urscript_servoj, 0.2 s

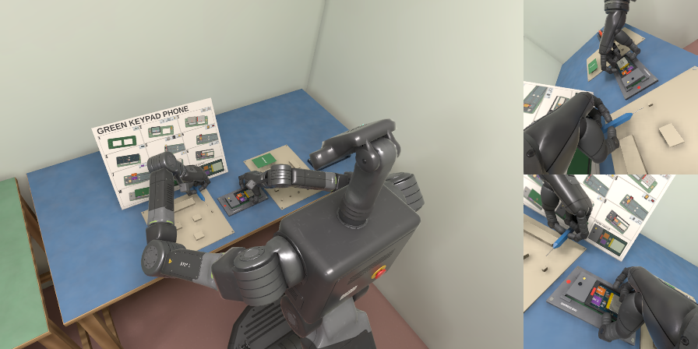R joints 40 24 -60 115 15 -85 71, 438 -19 14, 2 21 -98, 100 -1 2, 32, tips 15 15 109, 16 79 110, 6 45 65, -10 41 58, -22 41 52. L joints 51 26 -38 75 77 -85 -58, 525 140 32, 0 0 -100, -8 100 0, 2, tips 18 -35 106, 18 -58 108, 6 -45 63, -10 -43 56, -22 -42 51. Torso joints 295. Base. Camera -214 440 1015, 53 -42 -74, -54 -84 9
servoj([0.7002, 0.4266, -1.0543, 2.0079, 0.2621, -1.4748, 1.2349]) # right
rq_move(170) # right
set_thumb([0.015, 0.015, 0.109]) # right
set_index([0.016, 0.079, 0.110]) # right
set_middle([0.006, 0.045, 0.065]) # right
set_ring([-0.010, 0.041, 0.058]) # right
set_little([-0.022, 0.041, 0.052]) # right
servoj([0.8910, 0.4611, -0.6559, 1.3061, 1.3506, -1.4813, -1.0080]) # left
rq_move(251) # left
set_thumb([0.018, -0.035, 0.106]) # left
set_index([0.018, -0.058, 0.108]) # left
set_middle([0.006, -0.045, 0.063]) # left
set_ring([-0.010, -0.043, 0.056]) # left
set_little([-0.022, -0.042, 0.051]) # left
set_torso([0.295])
set_base([0.000, 0.000, 0.0000])

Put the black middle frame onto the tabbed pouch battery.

servoj([0.7039, 0.4277, -1.0508, 2.0140, 0.2675, -1.4823, 1.2336]) # right
rq_move(165) # right
set_thumb([0.015, 0.014, 0.111]) # right
set_index([0.016, 0.080, 0.112]) # right
set_little([-0.021, 0.040, 0.053]) # right
rq_move(255) # left
set_thumb([0.017, -0.041, 0.103]) # left
set_index([0.019, -0.052, 0.104]) # left
set_middle([0.006, -0.044, 0.064]) # left
set_ring([-0.010, -0.042, 0.057]) # left
set_little([-0.021, -0.042, 0.051]) # left
set_base([0.000, 0.000, 0.0001])
